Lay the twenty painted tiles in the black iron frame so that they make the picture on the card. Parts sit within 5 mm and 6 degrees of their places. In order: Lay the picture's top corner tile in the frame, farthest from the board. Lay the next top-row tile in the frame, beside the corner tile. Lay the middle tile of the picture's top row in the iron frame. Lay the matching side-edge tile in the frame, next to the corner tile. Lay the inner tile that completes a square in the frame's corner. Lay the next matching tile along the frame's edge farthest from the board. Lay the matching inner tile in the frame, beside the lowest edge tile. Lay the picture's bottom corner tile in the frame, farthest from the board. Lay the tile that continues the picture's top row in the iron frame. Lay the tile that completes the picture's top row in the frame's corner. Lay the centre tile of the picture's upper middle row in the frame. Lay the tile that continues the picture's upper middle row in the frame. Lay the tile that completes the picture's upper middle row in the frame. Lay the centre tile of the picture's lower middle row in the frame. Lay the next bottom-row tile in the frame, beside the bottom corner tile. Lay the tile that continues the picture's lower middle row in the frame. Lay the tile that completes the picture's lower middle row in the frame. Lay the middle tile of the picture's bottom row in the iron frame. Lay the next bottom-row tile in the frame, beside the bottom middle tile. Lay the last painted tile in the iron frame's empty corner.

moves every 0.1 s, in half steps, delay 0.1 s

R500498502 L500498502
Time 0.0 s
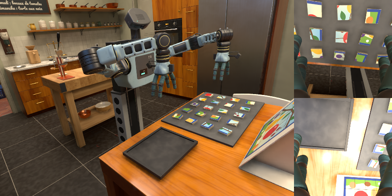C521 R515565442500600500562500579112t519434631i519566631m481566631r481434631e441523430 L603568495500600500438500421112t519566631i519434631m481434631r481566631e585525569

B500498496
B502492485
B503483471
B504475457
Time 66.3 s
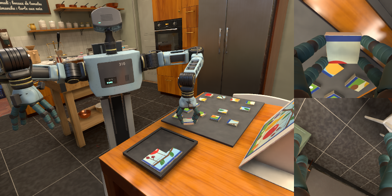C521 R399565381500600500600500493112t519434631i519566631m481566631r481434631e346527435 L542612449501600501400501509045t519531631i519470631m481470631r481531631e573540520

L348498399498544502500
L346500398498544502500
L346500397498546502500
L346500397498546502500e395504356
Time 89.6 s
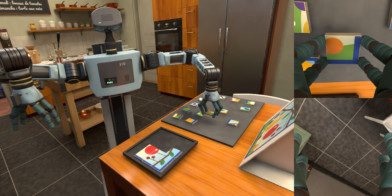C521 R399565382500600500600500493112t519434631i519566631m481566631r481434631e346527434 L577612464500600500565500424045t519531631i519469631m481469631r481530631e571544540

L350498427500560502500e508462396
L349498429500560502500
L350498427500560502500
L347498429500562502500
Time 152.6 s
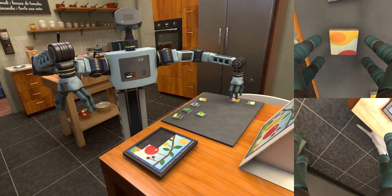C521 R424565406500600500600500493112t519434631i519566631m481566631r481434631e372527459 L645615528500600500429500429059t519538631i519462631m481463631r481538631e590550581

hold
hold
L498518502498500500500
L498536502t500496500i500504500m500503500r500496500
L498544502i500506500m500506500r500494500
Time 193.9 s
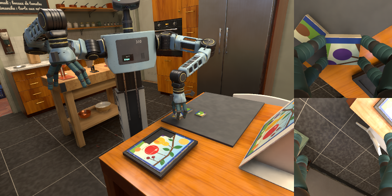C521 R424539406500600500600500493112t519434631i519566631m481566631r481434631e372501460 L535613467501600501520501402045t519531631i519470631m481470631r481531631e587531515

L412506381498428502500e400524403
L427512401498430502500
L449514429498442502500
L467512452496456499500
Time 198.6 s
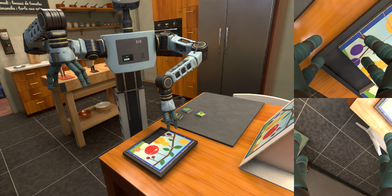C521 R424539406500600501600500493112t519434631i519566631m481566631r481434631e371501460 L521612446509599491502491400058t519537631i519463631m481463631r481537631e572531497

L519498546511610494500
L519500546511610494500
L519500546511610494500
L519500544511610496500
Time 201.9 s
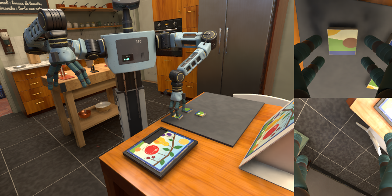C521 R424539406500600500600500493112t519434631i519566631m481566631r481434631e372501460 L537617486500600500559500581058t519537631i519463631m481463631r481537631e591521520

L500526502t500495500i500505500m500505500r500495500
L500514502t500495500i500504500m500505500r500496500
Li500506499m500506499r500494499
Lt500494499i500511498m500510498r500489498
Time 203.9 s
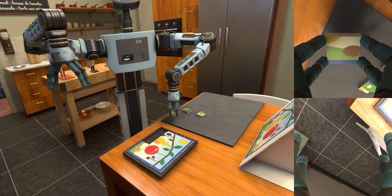C521 R424539406500600500600500493112t519434631i519566631m481566631r481434631e372501460 L530613476500600501517499598045t519531630i519470631m481470631r481531631e587522512

L442498430498392500500
L442498430498392500500
L442498430498390500500
L442498430498390502500
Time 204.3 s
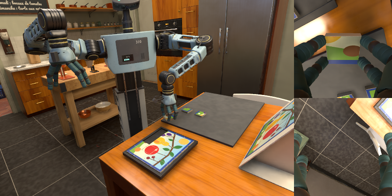C521 R424539406500600500600500493112t519434631i519566631m481566631r481434631e372501460 L521612465501600501459500591045t519531630i519470631m481470631r481531631e579525502

L442498430498390500500
L442500430496392499500
L444500430496392499500
L444500432496392499500
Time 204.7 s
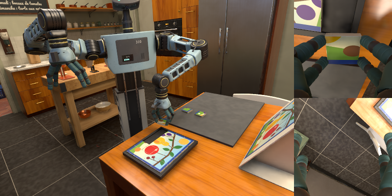C521 R424539406500600500600500493112t519434631i519566631m481566631r481434631e372501460 L512612453501600501415500552045t519531630i519470631m481470631r481531631e569530495

L444498430498390500500
L444504432498390500500
L446506433496390499500
L451512440496390499500
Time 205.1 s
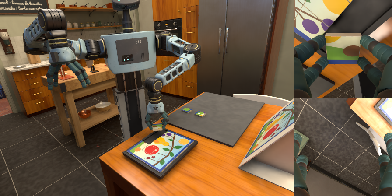C521 R424539406500600500600500493112t519434631i519566631m481566631r481434631e372501460 L503613442501600502400501495045t519531630i519470631m481470631r481531631e558534489

L460512449496394499500
L471510465498412500500
L483506477498434500500
L492504489498460500500
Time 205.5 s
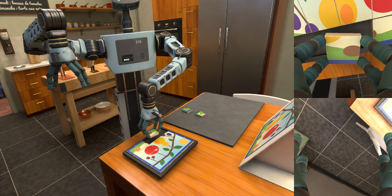C521 R424539406500600500600500493112t519434631i519566631m481566631r481434631e372501460 L495614433501600502419501442045t519531630i519470631m481470631r481531631e546537485

hold
hold
hold
hold
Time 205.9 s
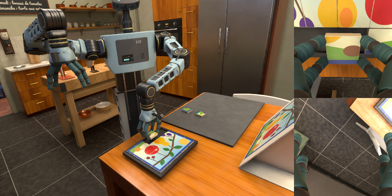C521 R424539406500600500600500493112t519434631i519566631m481566631r481434631e372501460 L494615431501600501430501428045t519531630i519470631m481470631r481531631e544538485

hold
hold
hold
L504498503
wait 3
L503510505498500502500
L505520505
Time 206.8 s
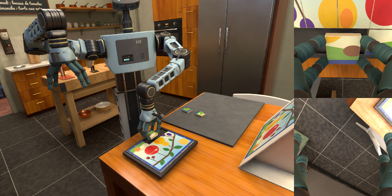C521 R424539406500600501600500493112t519434631i519566631m481566631r481434631e372501460 L495615431501600501430501428045t519531630i519470631m481470631r481531631e544538485

L505526505498500502500
L506524503
L504522501
L502518502
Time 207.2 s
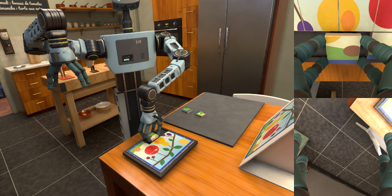C521 R424539406500600501600500493112t519434631i519566631m481566631r481434631e372501460 L495619431500600500430500428045t519531630i519470631m481470631r481531631e544539486

L502514502
L502510502t500494499i500510498m500509498r500490498
L502504502498500502500t500498500i500503500m500503500r500497500
L502498502493500505500t500501500i500499500m500499500r500501500
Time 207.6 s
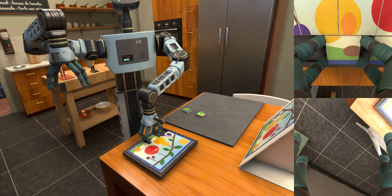C521 R424539406500600501600500493112t519434631i519566631m481566631r481434631e372501460 L495622431500600500430500428045t519531630i519470631m481470631r481531631e543541486

L503492505486500514500t500503500i500497500m500497500r500503500
L503488505479500519500t500504500i500497500m500497500r500504500
L495488495481500517500m500497500
L484492485i500498500m500498500r500502500
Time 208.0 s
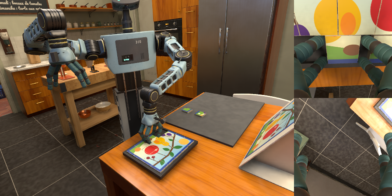C521 R424539406500600501600500493112t519434631i519566631m481566631r481434631e372501460 L495621431495600494430492429050t519533631i519467631m481467631r481533631e548541487

L477494480i500498500
L479498480
L486498488500500502500
hold
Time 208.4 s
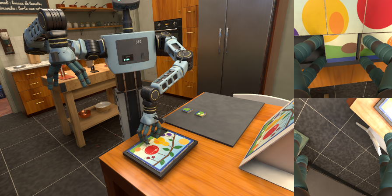C521 R424539406500600500600500493112t519434631i519566631m481566631r481434631e372501460 L492620428490599489431485429054t519535631i519465631m481465631r481535631e548541487

hold
Li500501500
Lm500501500
Li500502500
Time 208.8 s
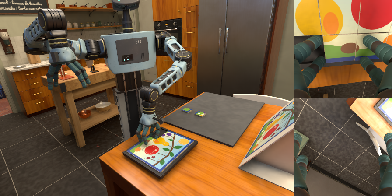C521 R424539406500600500600500493112t519434631i519566631m481566631r481434631e372501460 L492620427489599489431485429055t519535631i519464631m481464631r481535631e547541487

L502496502t500502500i500499500m500498500r500502500
L503484507
L506470511i500498500m500498500r500502500
L508458513
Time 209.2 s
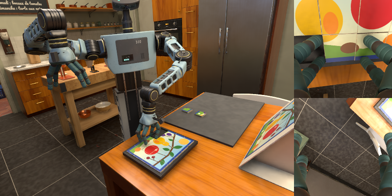C521 R424539406500600501600500493112t519434631i519566631m481566631r481434631e372501460 L492620427489599489431485429056t519536631i519464631m481463631r481536631e547541487

L514456516r500501500
L534466528502500498500e541474507
L556478543502502498500r500501500
L589490567505502497500
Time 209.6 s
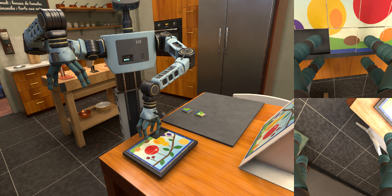C521 R424539406500600501600500493112t519434631i519566631m481566631r481434631e372501460 L494613430490599489431485429058t519537631i519463631m481463631r481537631e552537487

L612496585505504497500
L628498597505504495500
L634498602507504495500
L637500605507504495500
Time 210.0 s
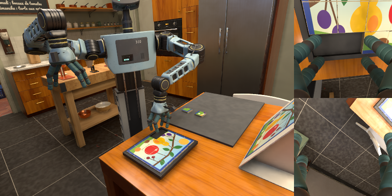C521 R424539406500600501600500493112t519434631i519566631m481566631r481434631e372501460 L509612441491599490430487430058t519537631i519462631m481462631r481537631e568534495

L637500605507504495500
L637500605507504493500
L637500607507504493500
L637500607507504493500e568468622
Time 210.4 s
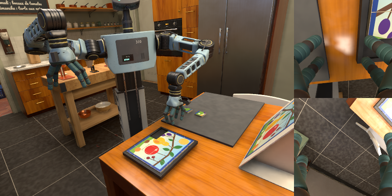C521 R424539406500600501600500493112t519434631i519566631m481566631r481434631e371501460 L530612457494600492428490431058t519537631i519462631m481462631r481537631e585531511

L637502605507504495500
L637502605507504495500
L634504602507504495500
L619508592507504495500
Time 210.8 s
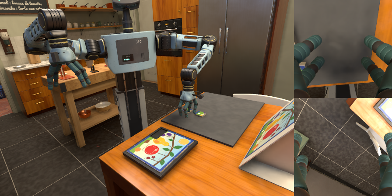C521 R424539406500600501600500493112t519434631i519566631m481566631r481434631e371501460 L552612473497600495426494433058t519537631i519462631m481462631r481537631e595526532

L599514579507504495500
L574516558507502495500
L550514540
L529508523
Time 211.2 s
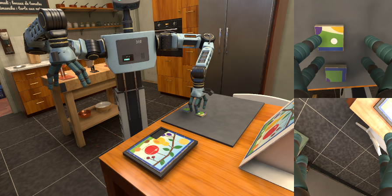C521 R424539407500600500600500493112t519434631i519566631m481566631r481434631e372501460 L569614486499600498425498434058t519537631i519462631m481462631r481537631e598524549

hold
hold
hold
hold
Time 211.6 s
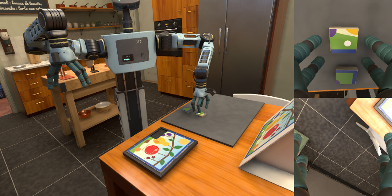C521 R424539406500600501600500493112t519434631i519566631m481566631r481434631e372501459 L572615489500600500425499434058t519537631i519462631m481462631r481537631e598524552

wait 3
L498500500
hold
hold
L498500502
hold
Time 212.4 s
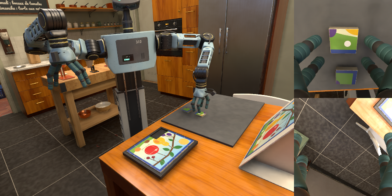C521 R424539406500600500600500493112t519434631i519566631m481566631r481434631e372501460 L572615489500600500425500434058t519537631i519462631m481462631r481537631e598524552

hold
L498520502500502498500
L498538502t500497500i500504500m500504500r500496500
L498544502t500496500i500506500m500506500r500494500
L498538500t500495500i500505500m500505500r500495500
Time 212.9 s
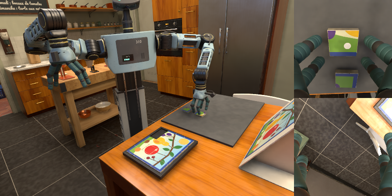C521 R424539406500600500600500493112t519434631i519566631m481566631r481434631e372501460 L572619489500600500424500435056t519536631i519464631m481464631r481536631e598525550

L498526502500500500500t500495500i500505500m500505500r500495500
L500516502t500498500
Lt500495500i500508499m500508499r500492499
Lt500492499i500513498m500513498r500487498
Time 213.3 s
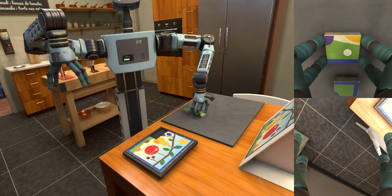C521 R424539406500600500600500493112t519434631i519566631m481566631r481434631e372501460 L572623488500600500424500434047t519531631i519468631m481468631r481532631e597526548

Li500514497m500514497r500487497
hold
Li500512498m500512498
Lr500489498
L500498502r500488498
L500486502
L498470502
L496452499
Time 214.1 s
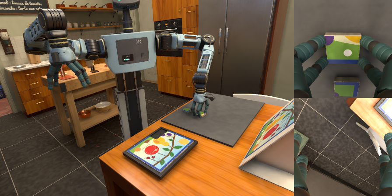C521 R424539406500600501600500493112t519434631i519566631m481566631r481434631e372501459 L572623488500600500424500435045t519530631i519469631m481469631r481530631e597526548

L489442494
L469448481
L445462465502498500500e500494451
L416480442e492504408
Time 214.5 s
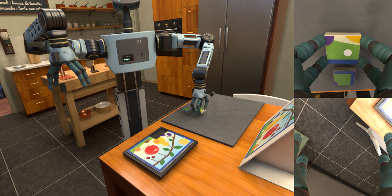C521 R424539407500600500600500493112t519434631i519566631m481566631r481434631e372501460 L570615487500600500424500435045t519530631i519469631m481469631r481530631e598525550

L392490426500496500500e481512377
L376496415500496500500e468514359
L367496410500496502500
L363496409500496502500
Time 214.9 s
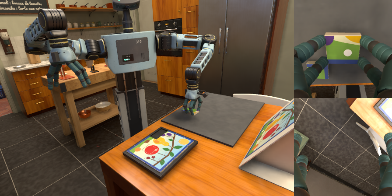C521 R424539406500600500600500493112t519434631i519566631m481566631r481434631e372501459 L556613477501600501426501433045t519530631i519469631m481469631r481530631e596526533

L363498409498496502500
L363498409498494502500
L363498409
L363498409498494502500
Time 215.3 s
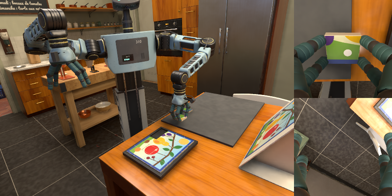C521 R424539406500600500600500493112t519434631i519566631m481566631r481434631e372501460 L535612462501600501427501432045t519530631i519469631m481469631r481530631e585529511

L364500412
L379506422498496502500
L399512435498496502500
L428514454
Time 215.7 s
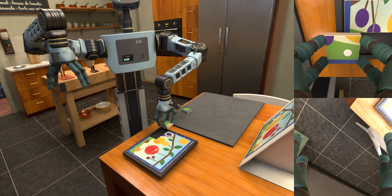C521 R424539406500600500600500493112t519434631i519566631m481566631r481434631e371501460 L513613447500600502429501430045t519530631i519469631m481469631r481530631e568534495

L452512470
L476508484498498502500
hold
hold
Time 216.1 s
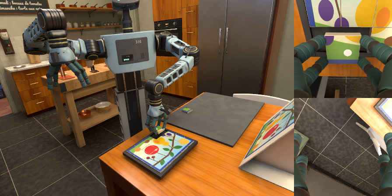C521 R424539406500600500600500493112t519434631i519566631m481566631r481434631e371501460 L503615441500600501430501429045t519530631i519469631m481469631r481530631e558536489

hold
L502498502498500500500
hold
hold
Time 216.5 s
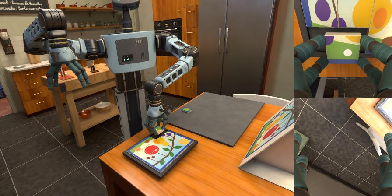C521 R424539406500600501600500493112t519434631i519566631m481566631r481434631e371501460 L503615440500600501430500428045t519530631i519469631m481469631r481530631e557536489

L502510502
L502522502498500498500
L502526502
L502524500
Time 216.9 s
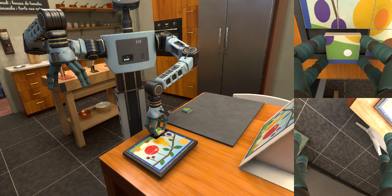C521 R424539406500600501600500493112t519434631i519566631m481566631r481434631e371501460 L503617440500600500430500428045t519530631i519469631m481469631r481530631e557537489

L502522500
L502520500
L502516502
L502510502t500494499i500509498m500509498r500491498
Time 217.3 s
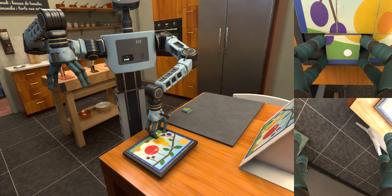C521 R424539406500600501600500493112t519434631i519566631m481566631r481434631e371501460 L503621440501600500430501428045t519530631i519469631m481469631r481530631e556539489

L502504502498500502500t500498500i500503500m500503500r500497500
L502498502495500505500t500501500i500499500m500499500r500501500
L503492505486500514500t500503500i500497500m500497500r500503500
L503488505478500521500t500504500i500496500m500496500r500504500
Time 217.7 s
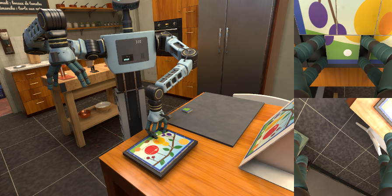C521 R424539406500600501600500493112t519434631i519566631m481566631r481434631e371501460 L503622440499600499430499428048t519531631i519468631m481468631r481532631e556539490

L495488495481500519500
L484492485
L479496478t500501500
L479498480t500501500r500501500
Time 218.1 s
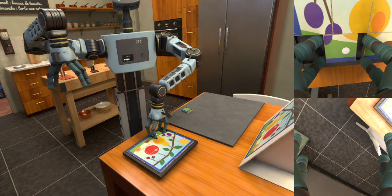C521 R424539406500600500600500493112t519434631i519566631m481566631r481434631e371501460 L502620438491599489431486429054t519535631i519465631m481465631r481535631e562539492

L486498488
hold
hold
hold
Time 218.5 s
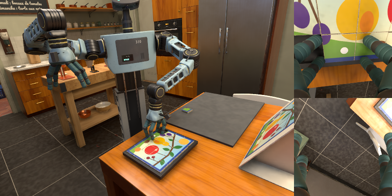C521 R424539406500600501600500493112t519434631i519566631m481566631r481434631e371501460 L500620436490599489431486429056t519535631i519463631m481463631r481535631e559540491

hold
Li500502500
L502498502t500502500i500500499m500499500r500502500
L503486505
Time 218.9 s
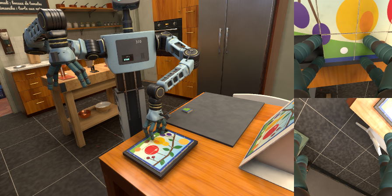C521 R424539406500600501600500493112t519434631i519566631m481566631r481434631e371501460 L500620436490599489431485429056t519535631i519463631m481463631r481535631e559540491

L505470509r500502500
L506458513500498502500i500499500
L511456518502494500500
L527466535504484501500e538476514
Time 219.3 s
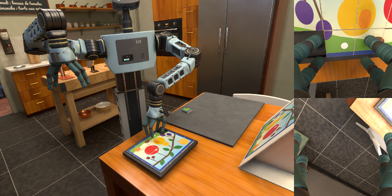C521 R424539406500600501600500493112t519434631i519566631m481566631r481434631e371501460 L500616437490599489431485429058t519537631i519463630m481463631r481537631e560538491

L546478556506470501500
L569490586508454501500
L588494609510440502500
L601498626512430502500
